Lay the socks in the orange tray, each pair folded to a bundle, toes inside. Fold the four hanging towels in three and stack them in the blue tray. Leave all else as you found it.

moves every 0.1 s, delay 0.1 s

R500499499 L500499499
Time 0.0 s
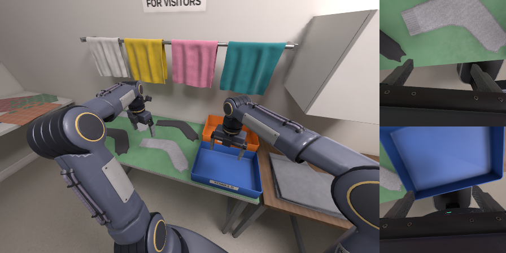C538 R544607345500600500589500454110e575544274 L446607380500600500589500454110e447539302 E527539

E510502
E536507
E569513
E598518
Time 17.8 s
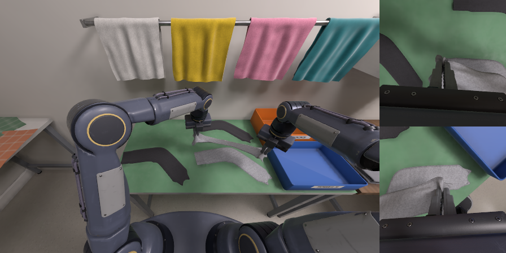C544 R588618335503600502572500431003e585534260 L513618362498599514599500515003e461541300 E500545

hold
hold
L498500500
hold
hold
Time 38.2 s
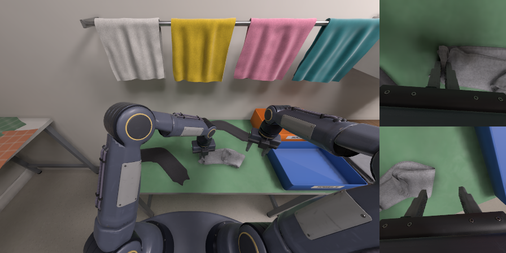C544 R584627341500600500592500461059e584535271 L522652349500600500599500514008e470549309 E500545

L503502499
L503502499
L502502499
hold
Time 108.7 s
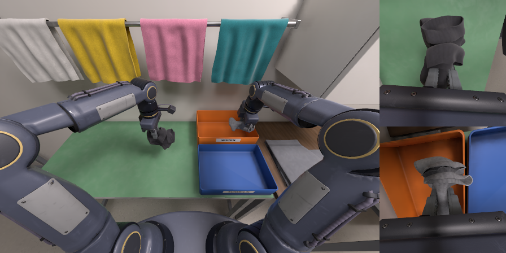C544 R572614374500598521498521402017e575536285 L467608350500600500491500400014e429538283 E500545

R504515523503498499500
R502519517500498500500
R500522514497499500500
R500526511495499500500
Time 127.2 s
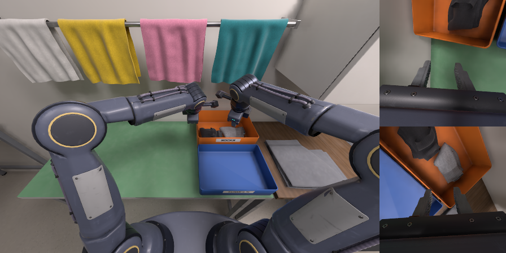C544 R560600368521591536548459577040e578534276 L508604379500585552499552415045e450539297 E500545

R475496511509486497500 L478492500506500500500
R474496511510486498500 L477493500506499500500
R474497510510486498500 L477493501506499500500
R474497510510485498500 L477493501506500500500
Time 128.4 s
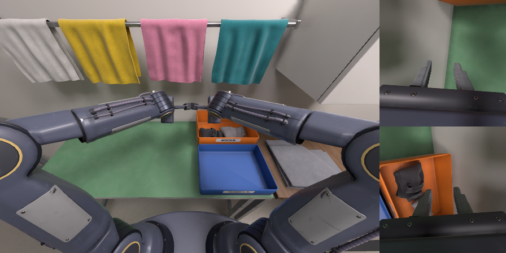C544 R531598380500571571500429571040e576534278 L482598380500570571500571430042e436534279 E500545

hold
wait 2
R501500499
hold
hold
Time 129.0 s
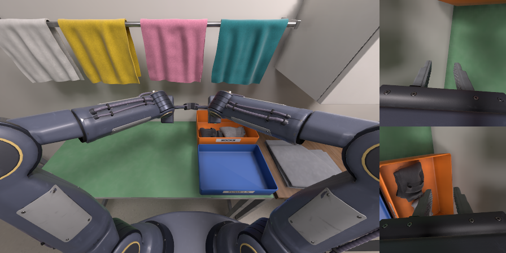C544 R531598380500571571500429571040e576534278 L482598380500571571500571429042e436534279 E500545

hold
B498497500
B493490500
L501499498 B486479500
R502498497 B479468500
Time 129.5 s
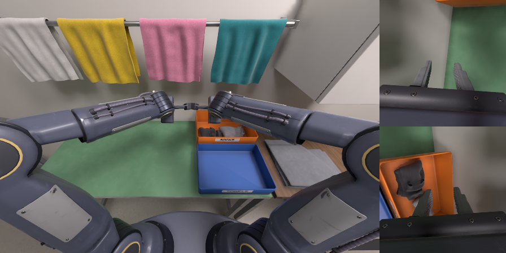C544 R531598380500571571500429571040e576534278 L483598380500571571500571429042e435534279 E500545

B473459500
B469452499
B466448499
B464445500
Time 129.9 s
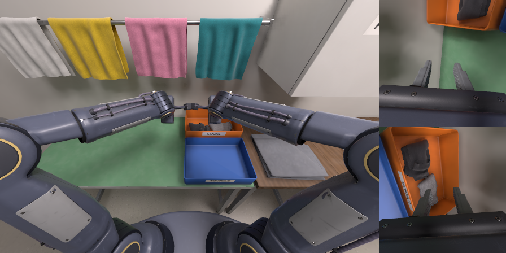C544 R531598380500571571500429571040e574534279 L482598380500571571500571429042e433534281 E500545

B465446500
B467449500
B471455499
B476464500
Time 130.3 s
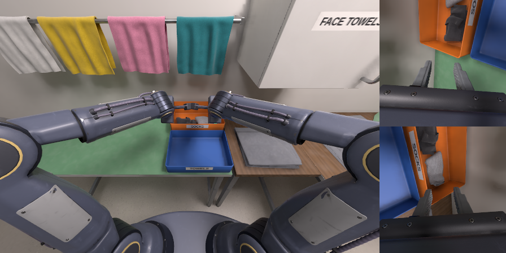C544 R531598380500571571500429571040e573534280 L482598380500571571500571429042e433534281 E500545

B483474500
B490486500
hold
hold
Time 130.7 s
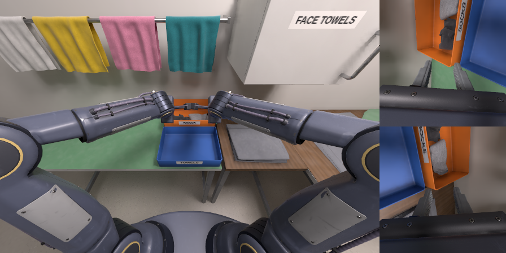C544 R531598380499571571500429571040e575534279 L482598380500571571500571429042e435534280 E500545

hold
hold
hold
hold
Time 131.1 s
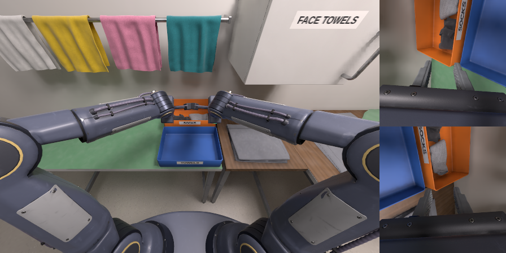C544 R531598380500571571500429571040e576534278 L482598380500571571500571429042e436534279 E500545

hold
R500494508507500500500 L500494508507500500500
R500489516515500500500 L501489516515500500500
R500487519518500500500 L502487519518500500500
R500487519518500500500 L502487518518500500500
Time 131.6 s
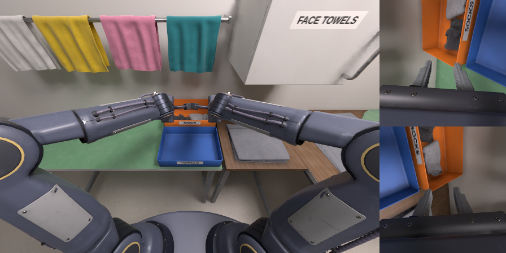C544 R531596383500563577500423563040e575534278 L482596383500563577500577437042e436534279 E500545

R500487519519500500500 L502487519519500500500
R499487518519500500500 L502487518519500500500
R499487518519500500500 L502487518519500500500
R500487518518500500500 L501487518518500500500
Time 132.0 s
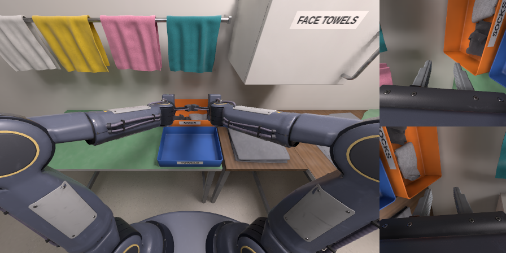C544 R531591391500541591500409541040e573534280 L483591392499541591500591459042e439534282 E500545

R500487518519500500500 L501487518518500500500
R499486517519500500500 L501486517519500500500
R499487516519500500500 L501487516519500499500
R500487516518500500500 L501487515519501499500
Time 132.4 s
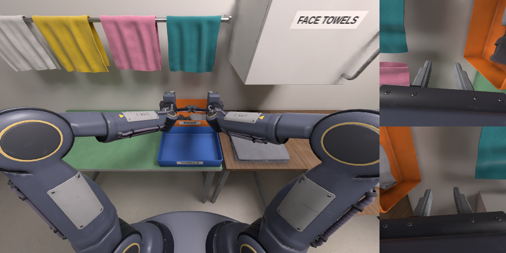C544 R531586399500516599500401516040e570536287 L483586399499517599499599483042e441536289 E500545

R500487515518500500500 L501487515518501500500
R499488514517500500500 L500488515517500500500
R499491511514500500500 L500491511514500500500
R500493508510500499500 L500493508510500500500
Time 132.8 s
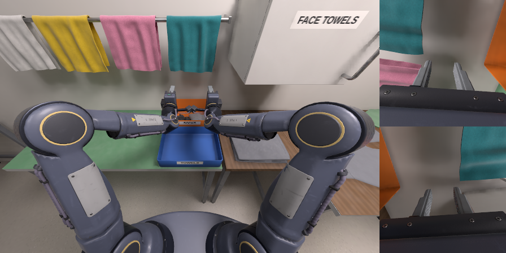C544 R531581406500492600500400492040e568539296 L484581406500492600500600508042e443540298 E500545

R501498507507500500500e480503509 L500495505508500500500e510504510
R500500506507500500500e457497501 L500495505507500500500e519501506
R499496505508500500500e441497496 L500498506507500500500e532499503
R500492505508501500500e438501495 L499499506507500500500e549499499
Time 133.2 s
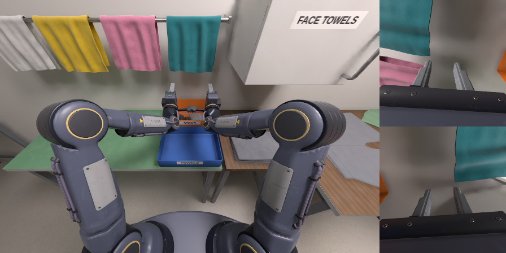C544 R531581410500480598500402480040e559541300 L484579409500479598500598521042e448542302 E500545

R501490505509501500500e443507498 L500493505508500500500e557500496
R501490505509500500500e461510504 L501489505509499500500e546504499
R501491506510500500500e477512511 L500490507510499500500e533510507
R501492510512501500500e485517519 L499492510513499500500e528517515
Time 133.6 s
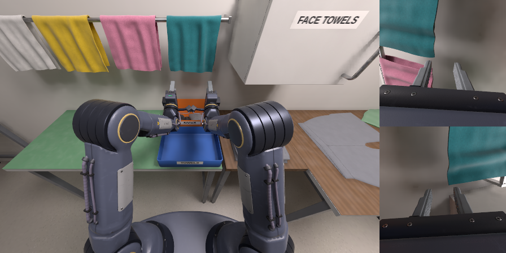C544 R530577412499467595500405467040e538542299 L484577412500468595500595532042e467542301 E500545

R501492513515501500500 L500491512516500500500e527522521
R501491513517500500500 L500491513517500500500e523526524
R501491512517500500500e484529527 L499490512517500500500e520528524
R500491512517500500500e479533525 L499491512517500500500e521531524
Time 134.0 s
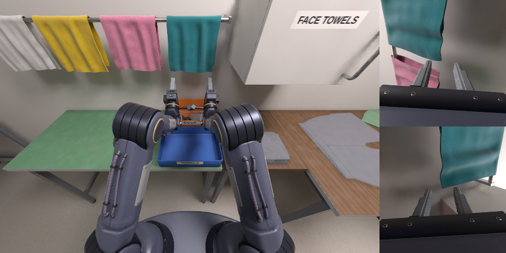C544 R531574417500450586500414450040e532550308 L484574417500449586500586551042e478550309 E500545

R499492510515500500500e480531522 L500492510515500500500e519530521
R499495505510500500500 L501495505509500500500
hold
hold
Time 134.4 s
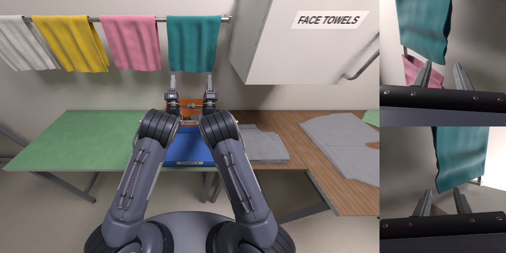C544 R530571421499433575500425433040e525561316 L484571421501434575500575566042e484561316 E500545

hold
hold
hold
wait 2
R501495507e495506502 L500494504500500500497e506505501
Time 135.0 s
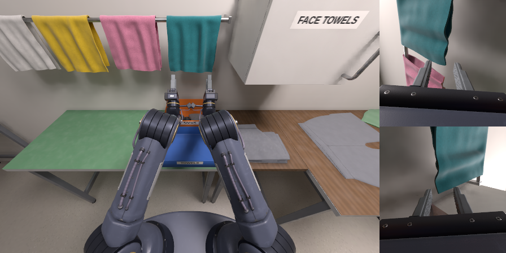C544 R530571422500433574500426433040e525562316 L484571421500433575500575567042e484561316 E500545

R501492515500500500497e491511504 L500489509e511508501
R499490518e489514505 L501488511e512509501
R500490515e490513505 L500488510e506507502
R499490512e492511504 L501489509e503506503
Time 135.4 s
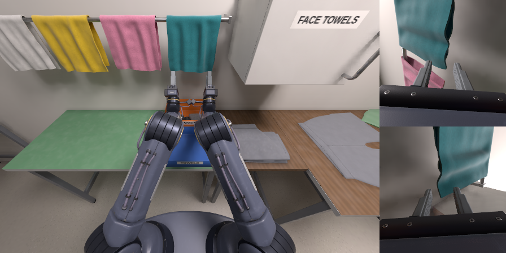C544 R531568428500433574500426433040e522565317 L484567425501433575500575567039e488562316 E500545

R500490510e495508504 L500489509e502505504
R500490509e497507504 L500490508
R500491507e498506503 L500491508
R500495504e499505502 L500495504
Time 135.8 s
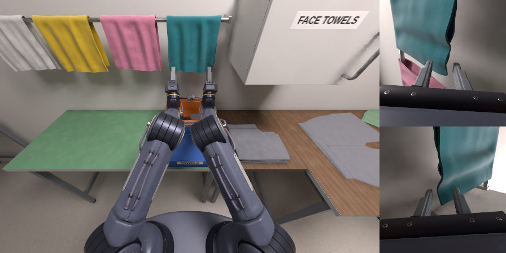C544 R531564432500433574500426433037e520568319 L484563429500433575500575567039e489564317 E500545

hold
hold
R500499498
L500499499
hold
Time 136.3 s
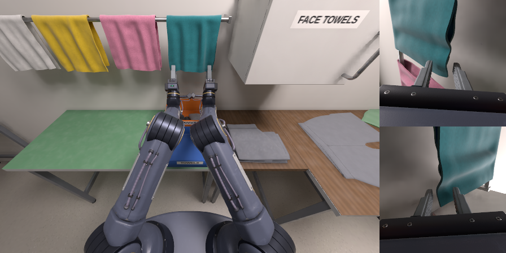C544 R531563433500433574500426433037e520569319 L484562430500433575500575567039e488564317 E500545

hold
R500499499500500500482 L500499499501500500481
hold
hold
hold
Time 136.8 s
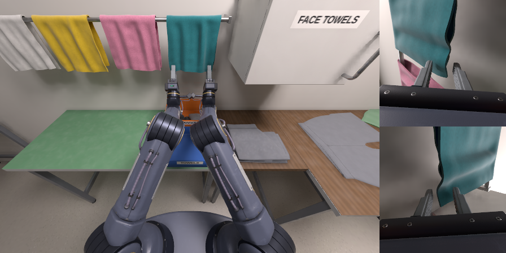C544 R531563433500433574500426433037e520569319 L484562430500433574500574567039e488565317 E500545

hold
hold
hold
hold
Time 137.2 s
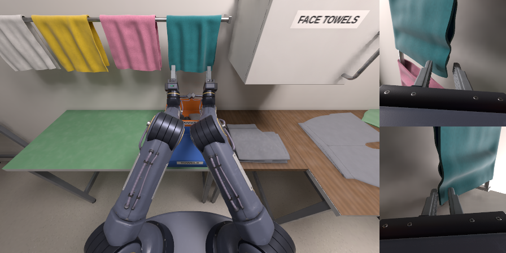C544 R531563433500433574500426433019e520569319 L484562430500433574500574567032e488565317 E500545

L500499499500500500492
L500499499500500500490
hold
L500499498500500500510
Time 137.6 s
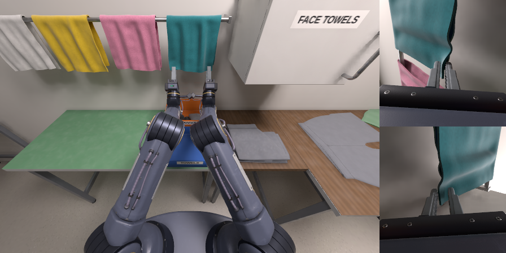C544 R531563433500433574500426433019e520569319 L484562430500433574500574567009e488565317 E500545

hold
hold
hold
hold
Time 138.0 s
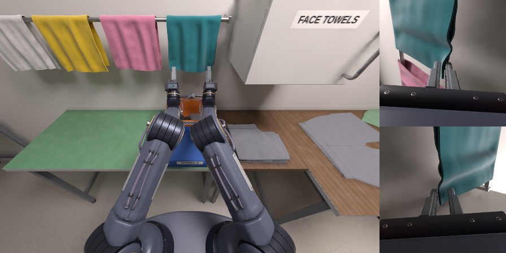C544 R531563433500433574500426433019e520569319 L484562430500433574500574567016e488564317 E500545

hold
hold
hold
hold
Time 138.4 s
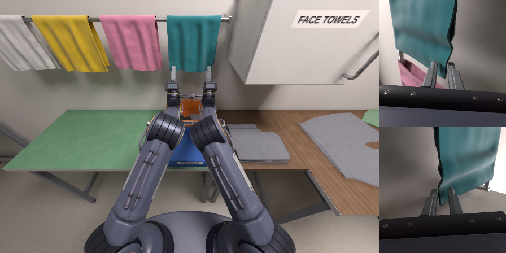C544 R531563433500433574500426433019e520569319 L484562430500433574500574567019e488565317 E500545

hold
hold
hold
hold
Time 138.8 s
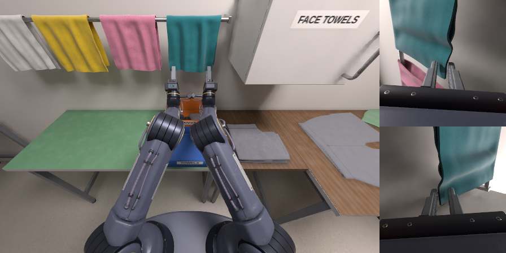C544 R531563433500433574500426433019e520569319 L484562430500433574500574567019e488565317 E500545

hold
hold
hold
hold
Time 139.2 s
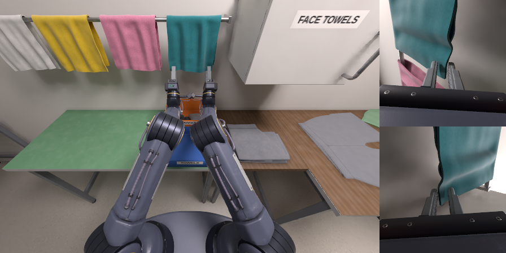C544 R531563433500433574500426433019e520569319 L484562430500433574500574567019e488565317 E500545

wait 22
R500499499500500500490 L500499499500500500490
R500499499500500500490 L500499499500500500490
R500499498500500500490 L500499499500500500490
hold
R500499499500500500495 L500499499500500500495
R500499499500500500492
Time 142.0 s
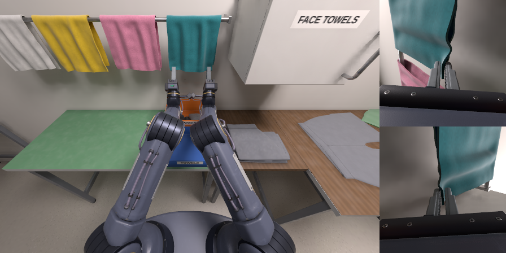C544 R531563433500433574500426433008e520569319 L484562430500433574500574567008e488565317 E500545

R500499499
hold
hold
hold
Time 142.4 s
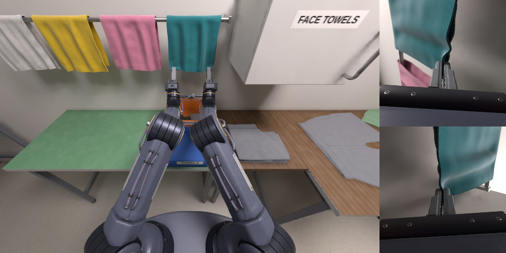C544 R531563433500433574500426433002e520569319 L484562430500433574500574567003e488565317 E500545

hold
hold
hold
hold
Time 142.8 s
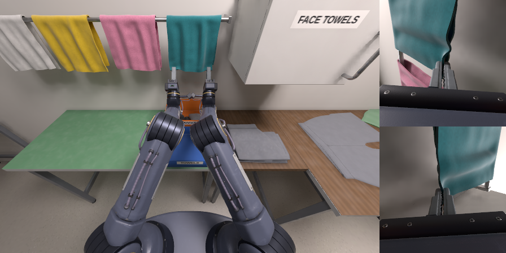C544 R531563433500433574500426433002e520569319 L484562430500433574500574567003e488565317 E500545

hold
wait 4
R500496496495500500500 L499496497494499500500
R500493492489500500500 L499494495489499500500
R499490488486500500500 L499492492486500500500
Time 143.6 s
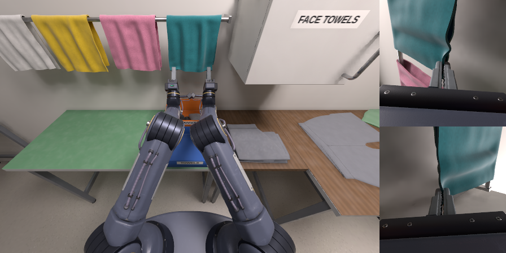C545 R531563433500435576500424435002e519567317 L484562430500435576500576565003e488563315 E500545

R500492490485500500500 L498494493485500500500
R500493491485500500500 L498494493485500500500
R500493491485500500500 L499494493486500500500
R500493490485500500500 L499494493486500500500
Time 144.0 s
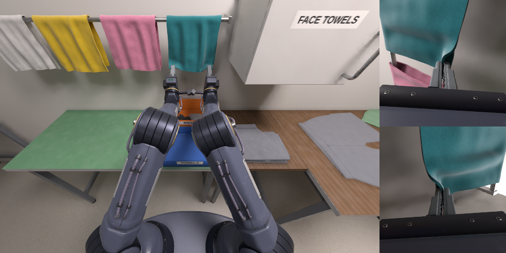C544 R531560429500452588500412452002e521555307 L483559428500452588500588548003e485552306 E500545

R500493490486500500500 L499494494486500500500
R500496493491500500500 L499496495491500500500
L500498497496500500500
hold
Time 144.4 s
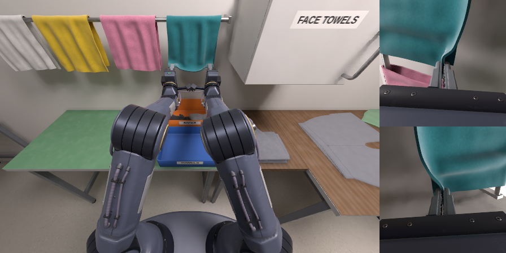C544 R530557426500469595500405469002e525546298 L483557426500468595500595532003e481544298 E500545

hold
hold
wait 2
L499498498
hold
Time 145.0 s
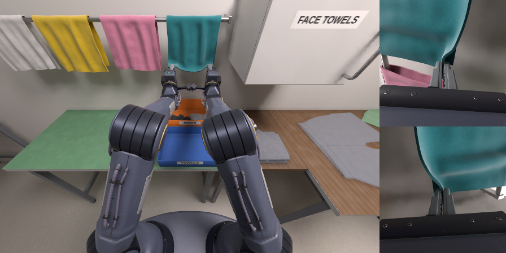C544 R530558426500469595500405469002e525546297 L483558426500469595500595531003e481544298 E500545

hold
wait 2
Le496500502
Le489498504
L500499499e485497504
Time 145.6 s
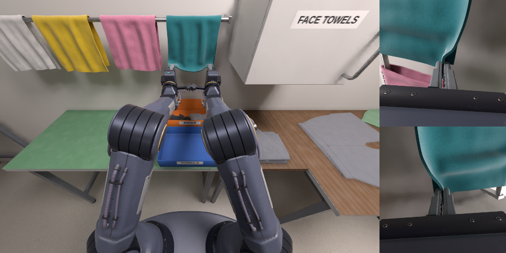C544 R530558426500469595500405469002e525546297 L483557426500469595500595531003e480544298 E500545

hold
hold
hold
hold
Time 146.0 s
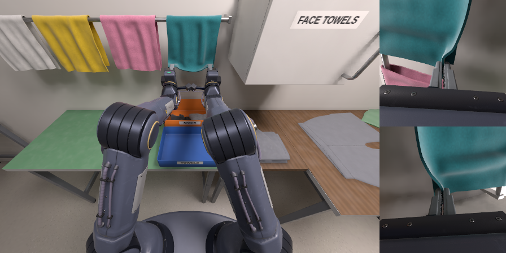C544 R530558426500469595500405469002e525546297 L483557426500469595500595531003e477543298 E500545

hold
Re508497502
Re518494503
Re524493504
Re526494504
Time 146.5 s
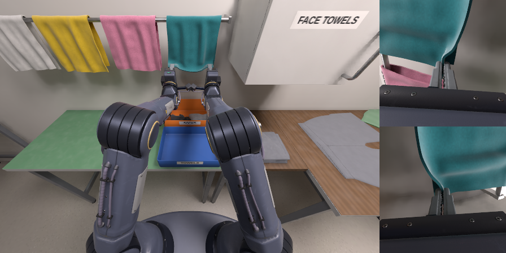C544 R530558426500469595500405469002e528545298 L483557426500469595500595531003e477543298 E500545

Re525494505
hold
hold
hold
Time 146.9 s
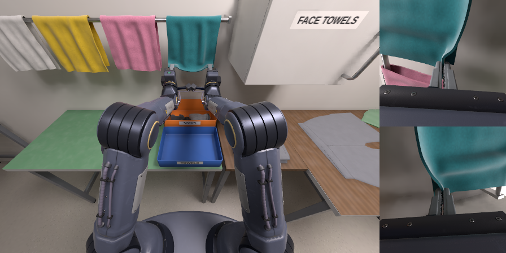C544 R531558426500469595500405469002e537543299 L483558426500469595500595531003e477543298 E500545

hold
hold
hold
hold
hold
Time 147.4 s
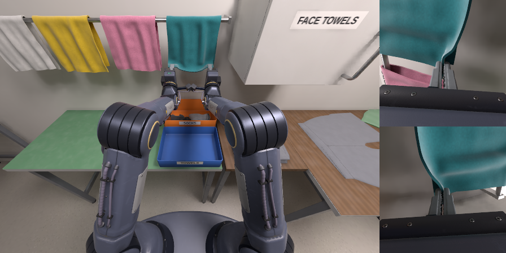C544 R530558426500469595500405469002e537543299 L483558426500469595500595531003e477543298 E500545

hold
L499501499
L499504501499499500500e493501504
L498508503497498500500e487501507
L497510504496498500500e483501508
L497510503496498500500e480501508
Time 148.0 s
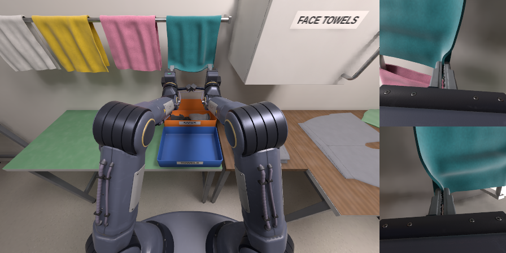C544 R530558426500469595500405469002e537543299 L482560427498472596499596528003e474543300 E500545

L498509503495498500500e476501509
L499507502494499500500e473501508
L499503501494499500500e470500506
L500499499493500500500e470500504
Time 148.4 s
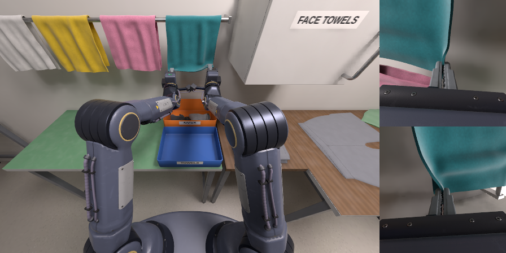C544 R530558426500469595500405469002e537542299 L482564428495479598499598521003e465543303 E500545

L501494497493501499500e470500502
L502490496494502499500e472500500
L503486495495503500500e475500498
L502484494495503500500e479500497
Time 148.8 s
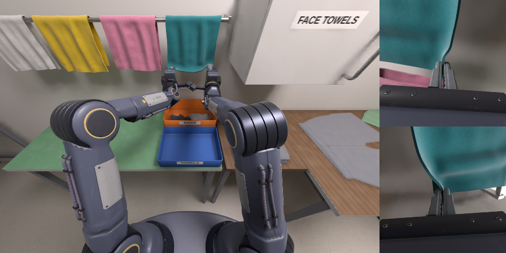C544 R530558426500469595500405469002e537543299 L482561428496488599500599512003e452543303 E500545

L502485494496502500500e483500497
L502488495497502500500e488500498
L502492496e493500499
hold
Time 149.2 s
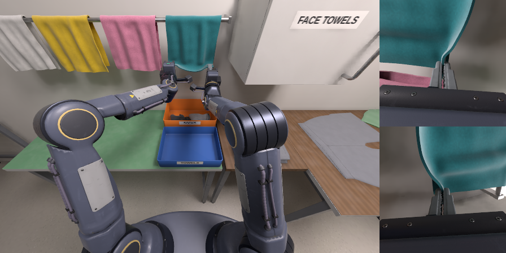C544 R530558426500469595500405469002e537542299 L483556426500493600500600507003e445542301 E500545

hold
L500499499
hold
hold
R501499499e505500502
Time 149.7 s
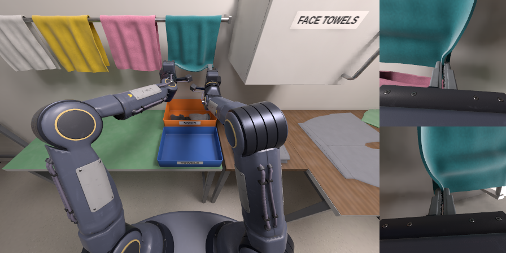C544 R530558426500469595500405469002e537543299 L483556426500493600500600507003e444542301 E500545

R502502500498501500500e508500503
R503505502497502501500e511500504
R503509503495502501500e515500506
R504510503494502501500e520500506
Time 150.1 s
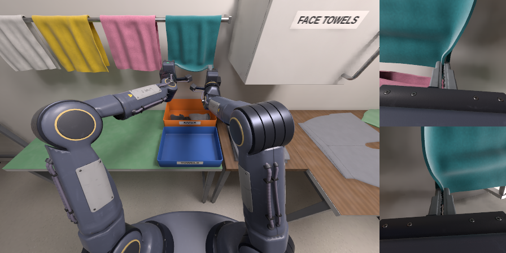C544 R531559427502472596500404472002e540542300 L483555426500493600500600507003e444542301 E500545

R505509503492502501500e525499505
R503506502491502501500e528500505
R501501500492501500500e529500503
R499497499493500500500e529500502
